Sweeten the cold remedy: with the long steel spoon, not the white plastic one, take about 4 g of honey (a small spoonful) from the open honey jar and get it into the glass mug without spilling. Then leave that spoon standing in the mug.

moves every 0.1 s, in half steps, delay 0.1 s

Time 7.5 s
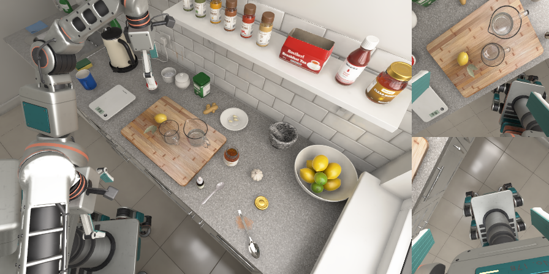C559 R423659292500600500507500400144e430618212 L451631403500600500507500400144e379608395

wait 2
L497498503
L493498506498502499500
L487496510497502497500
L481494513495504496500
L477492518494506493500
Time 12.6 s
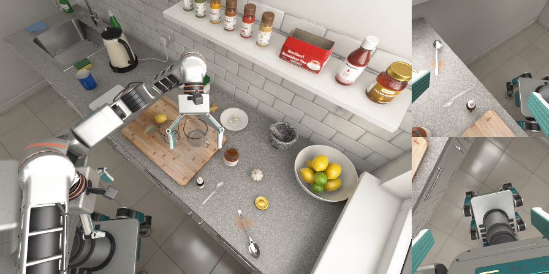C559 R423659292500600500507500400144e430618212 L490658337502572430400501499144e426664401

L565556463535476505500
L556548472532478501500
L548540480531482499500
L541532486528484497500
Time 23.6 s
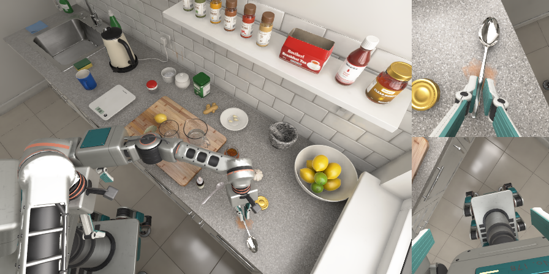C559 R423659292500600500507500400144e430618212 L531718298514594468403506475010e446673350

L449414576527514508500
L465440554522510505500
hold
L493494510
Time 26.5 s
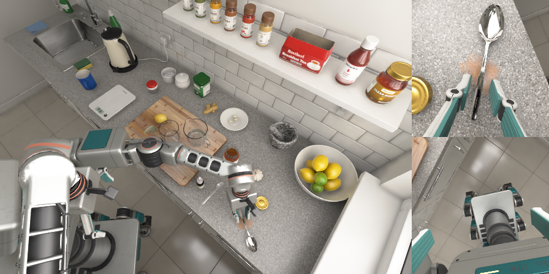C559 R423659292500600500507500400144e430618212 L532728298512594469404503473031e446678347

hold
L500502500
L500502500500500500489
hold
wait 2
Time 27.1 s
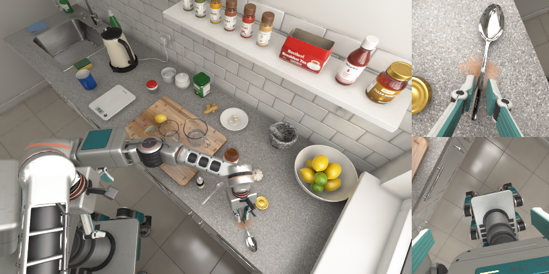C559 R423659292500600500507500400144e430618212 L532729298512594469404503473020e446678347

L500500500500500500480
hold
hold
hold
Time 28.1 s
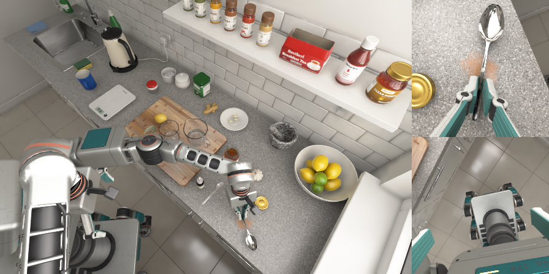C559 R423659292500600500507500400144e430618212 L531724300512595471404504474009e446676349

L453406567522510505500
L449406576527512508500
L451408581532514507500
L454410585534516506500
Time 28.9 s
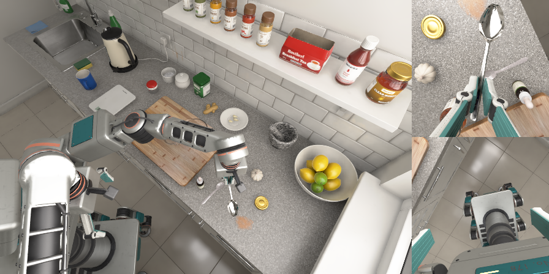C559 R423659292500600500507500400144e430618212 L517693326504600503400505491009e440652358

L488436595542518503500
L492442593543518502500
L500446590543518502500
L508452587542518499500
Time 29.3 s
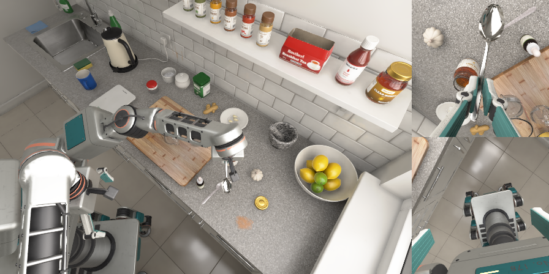C559 R423659292500600500507500400144e430618212 L515683343505596527400504503009e437642356

L517458584542518499500
L525466581541518496500
L533472578542518494500
L537476573540518494500
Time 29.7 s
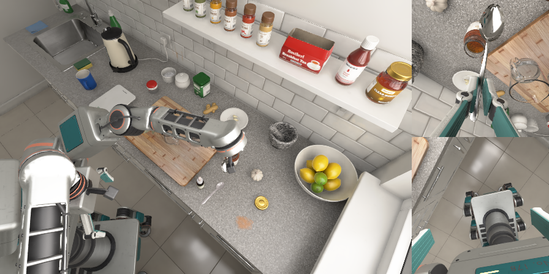C559 R423659292500600500507500400144e430618212 L518676357510587549401503515009e435638355

L537484569538516493500
L532492560536514494500
L520508548528512495500
L509520535519510496500e500508544
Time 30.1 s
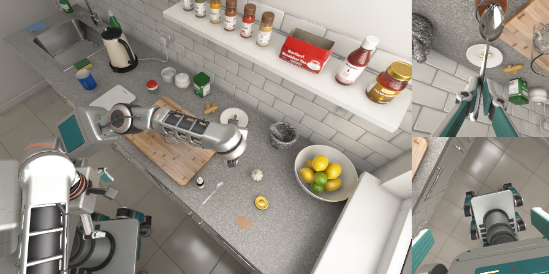C559 R423659292500600500507500400144e430618212 L524673369518573566403502525009e435638356

L502520521510506498500
hold
hold
hold
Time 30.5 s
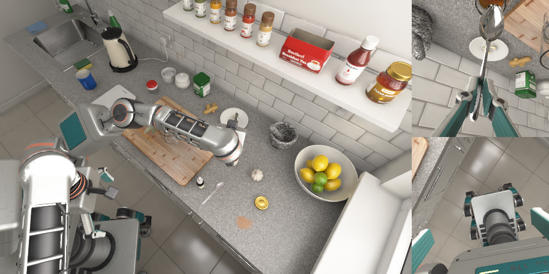C559 R423659293500600500507500400144e430618212 L525676372522569569404502528009e434640362

L506520501
L514542502
L513560501502500501500
L507564499
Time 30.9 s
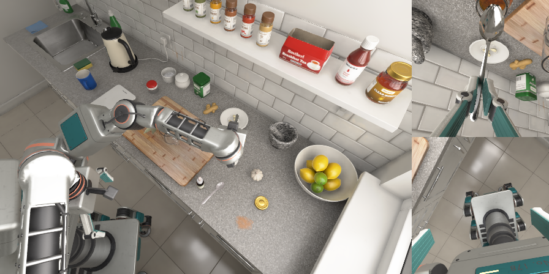C559 R423659292500600500507500400144e430618212 L526680372521569569404502528009e435641362

L500558496
L498550495
L499546493
L499544493
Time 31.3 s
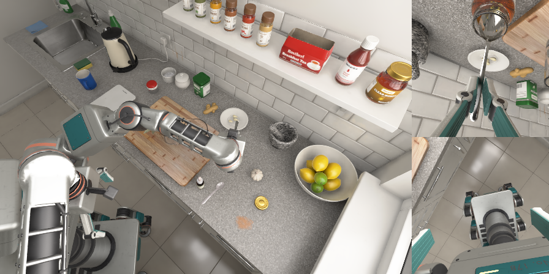C559 R423659292500600500507500400144e430618212 L526690372522568570404501528009e437646364

L497542492
L497536492
L498524495
hold
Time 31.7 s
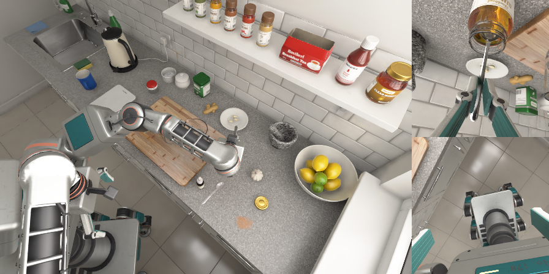C559 R423659292500600500507500400144e430618212 L526697370521568570404501528010e438649365

hold
hold
hold
L499494508490494498500
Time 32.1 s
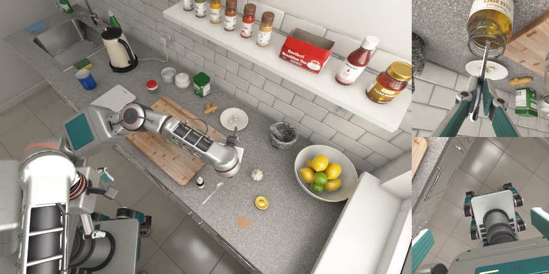C559 R423659292500600500507500400144e430618212 L526698370521568570404501528010e438649365

L496490518479490497500
L491484529469484495500
L488480536463480495500
L486474542459478495500
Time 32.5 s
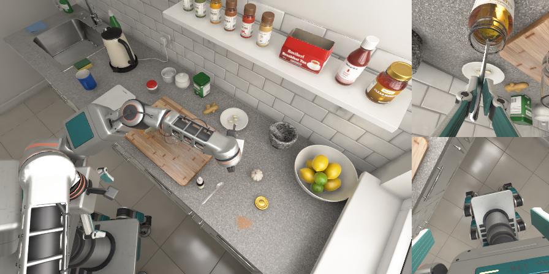C559 R423659292500600500507500400144e430618212 L525696373518576562403506522010e437649368

L484468546457476494500
L482468545457476494500
L481472542459476495500
L479486537459478495500
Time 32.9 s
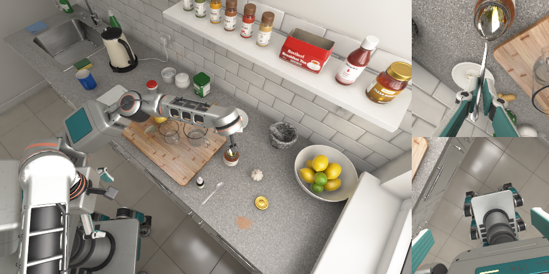C559 R423659292500600500507500400144e430618212 L522691381514589543401513505010e434648376

L480498530459478493500
L478508525459476495500
L477512523459476495500
L477518516459476495500
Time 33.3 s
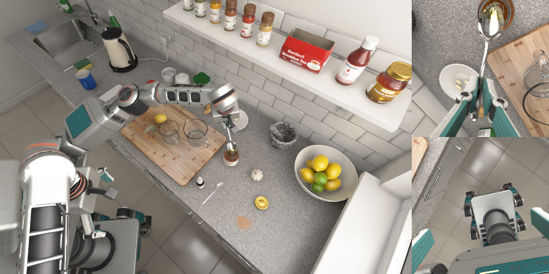C559 R423659293500600500507500400144e430618212 L519691386512597522402515488009e431649385

L480522511459478495500
L480526506457478494500
L479526504457478494500
L478528501457476494500
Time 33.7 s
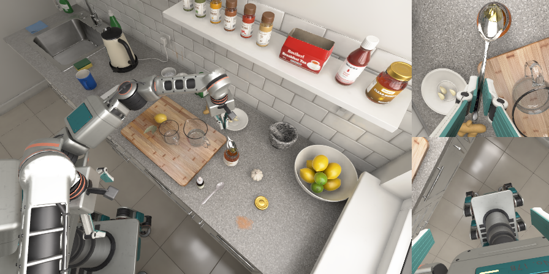C559 R423659292500600500507500400144e430618212 L515695388514599500405514471009e426654396

L479528497457476494500
L481526494460478496500
L484524493465482495500
L487518494471486496500
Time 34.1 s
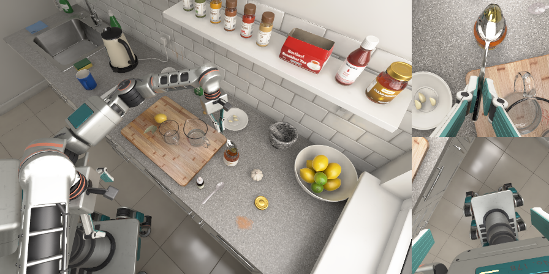C559 R423659292500600500507500400144e430618212 L512699388519596478411508455009e420663408

L491512496479490497500
L495506498487494499500
hold
hold
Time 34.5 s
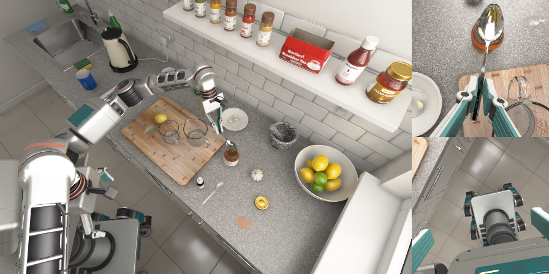C559 R423659292500600500507500400144e430618212 L510701387522592468414504450009e416668413

hold
L498502504
L495506507
hold
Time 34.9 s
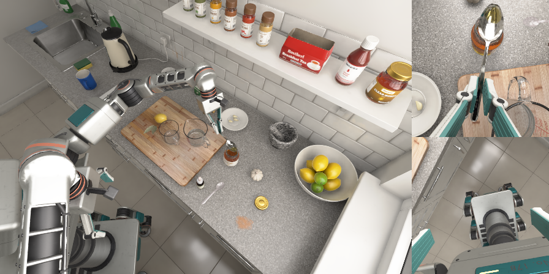C559 R423659292500600500507500400144e430618212 L510702387522592468414503449009e416669413

hold
hold
hold
hold
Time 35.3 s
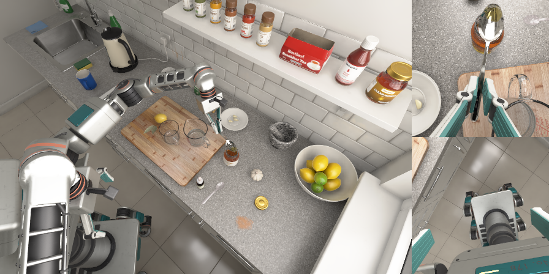C559 R423659292500600500507500400144e430618212 L509702388522592468414503449009e415669414

hold
hold
hold
hold
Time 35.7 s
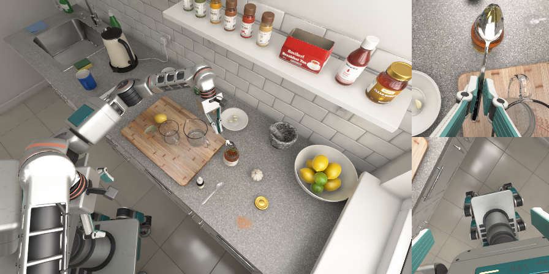C559 R423659292500600500507500400144e430618212 L509702388522592468414503449009e415669414

hold
hold
L505490504508504501500
L508480508517510501500
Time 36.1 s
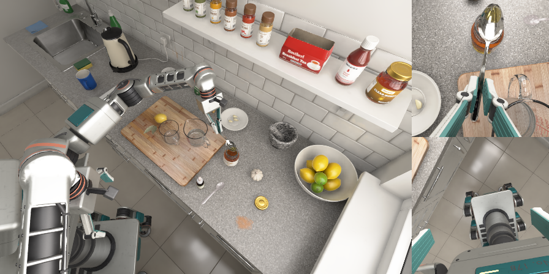C559 R423659292500600500507500400144e430618212 L509702388522592468414503450009e415669414

L514466508527516503500
L516458507535518505500
L516454507540520504500
L517452505541522505500
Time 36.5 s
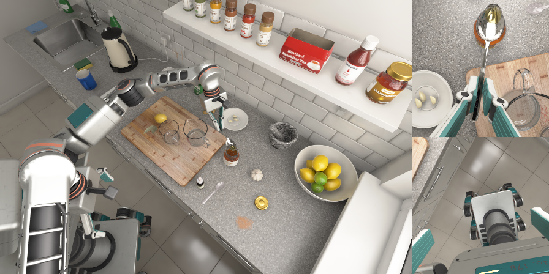C559 R423659292500600500507500400144e430618212 L512697389518597481409509459009e419662408

L519452502541522505500
L521454498541522505500
L521458492541522505500
L522460490541522505500
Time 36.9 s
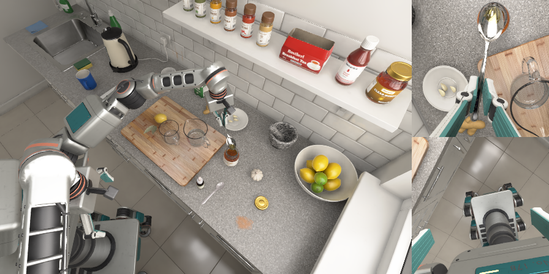C559 R423659292500600500507500400144e430618212 L515689389514599503404514474009e425652396

L521462487541522505500
L521462483540522504500
L520464478540522504500
L521464477540522504500
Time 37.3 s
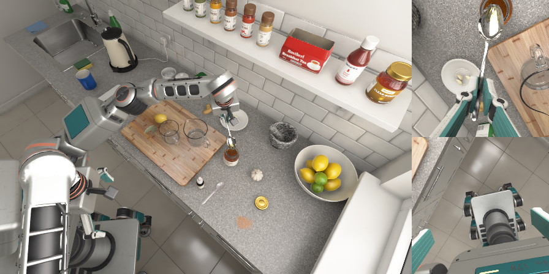C559 R423659292500600500507500400144e430618212 L518682387512596525402515491009e430645383

L520470474541522505500
L519474471541522505500
L519480467541522505500
L520484465540522504500
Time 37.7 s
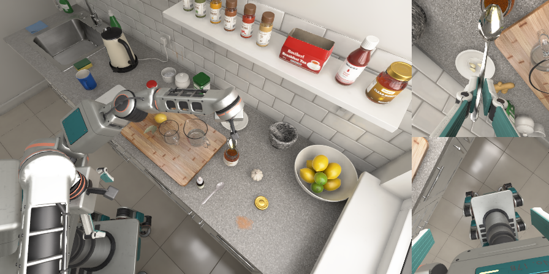C559 R423659292500600500507500400144e430618212 L522677382514588546401512507009e433642372

L520488461540522504500
L518492460540520504500
L514498463535520505500
L512508468529516504500
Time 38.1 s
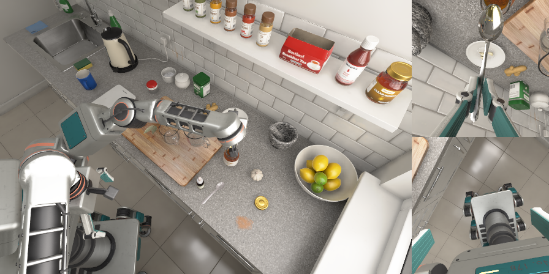C559 R423659292500600500507500400144e430618212 L525675376519575563403506522009e434641363

L506530481518510504500
L502552490
L502564496502502501500
L501564498
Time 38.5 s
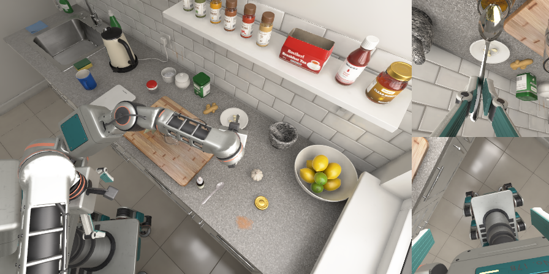C559 R423659292500600500507500400144e430618212 L526681372521568570404501528009e436642361

L500556496
L497550492
L496546489
L497544492
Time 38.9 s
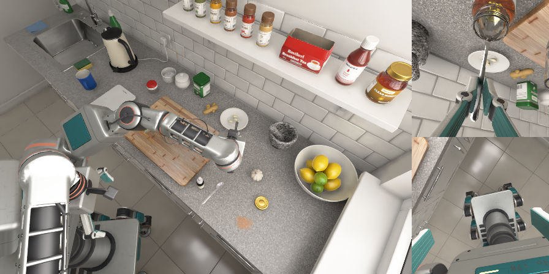C559 R423659292500600500507500400144e430618212 L526691371522568570404502528009e437646364

L497542492
L499538493
L498524495
L499512497
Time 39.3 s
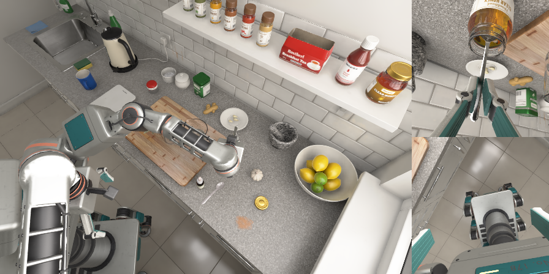C559 R423659292500600500507500400144e430618212 L526698370522568570404502528010e438649365

hold
hold
hold
L499494508494494499500
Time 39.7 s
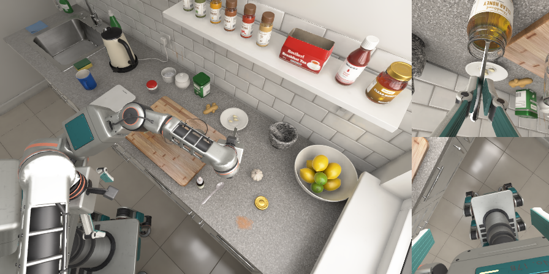C559 R423659292500600500507500400144e430618212 L526698370522568570404502528009e438649366

L497490516485488500500
L495482526476480500500
L493480530470476500500
L491476535466476498500
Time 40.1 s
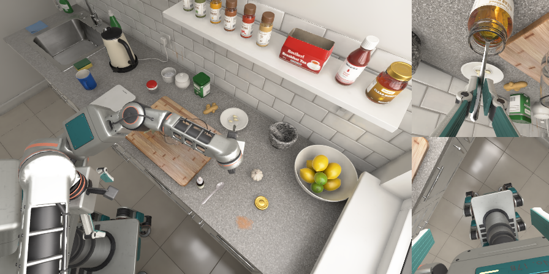C559 R423659292500600500507500400144e430618212 L525697373516575564402504520010e438649366

L487474538464476497500
L486468542462476496500
L483466543462476496500
L483474538462478496500
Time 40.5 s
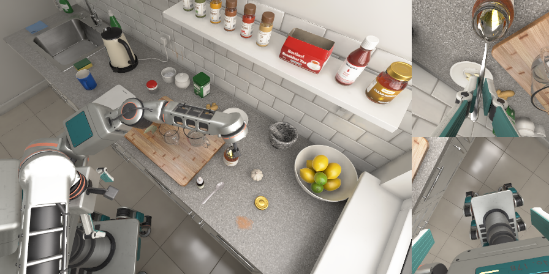C559 R423659292500600500507500400144e430618212 L523692379509587548400508505010e437648369

L481488533463478495500
L479500528461478494500
L479508523461478494500
L480512520461480494500
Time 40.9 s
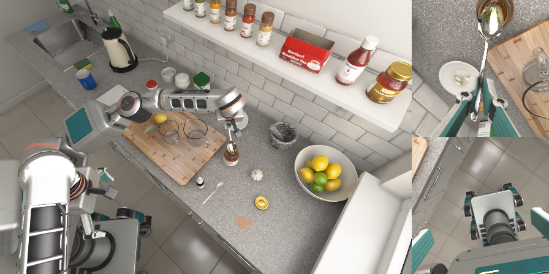C559 R423659292500600500507500400144e430618212 L520690385507596529401510489009e434648375

L480516515461480494500
L479520513460480491500
L479524508460478491500
L478526506460478491500
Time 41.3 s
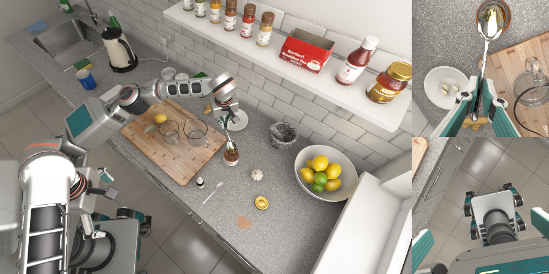C559 R423659292500600500507500400144e430618212 L516693388509599507404511475009e430650387

L479524502460480491500
L481526498460480491500
L482524496460480491500
L482524496465480491500
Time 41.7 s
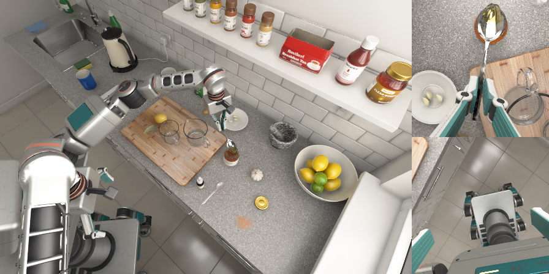C559 R423659292500600500507500400144e430618212 L513698388515598485408508461009e424658402

L485520495468482493500
L487516494476486494500
L491510496482492496500
L495506496490496498500
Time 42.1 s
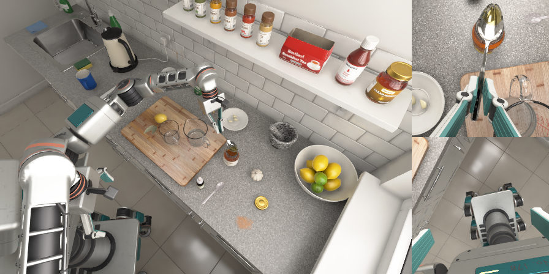C559 R423659292500600500507500400144e430618212 L510701387522593471413504450009e417666412

hold
hold
hold
hold
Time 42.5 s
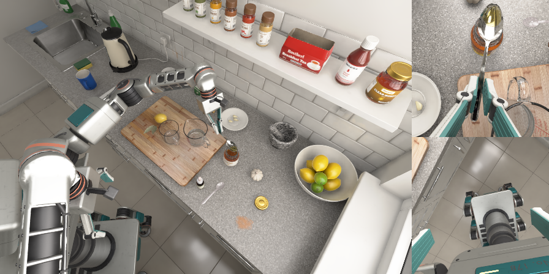C559 R423659292500600500507500400144e430618212 L510701387522592468414503449009e415668413

L498502504
L498504505
hold
hold
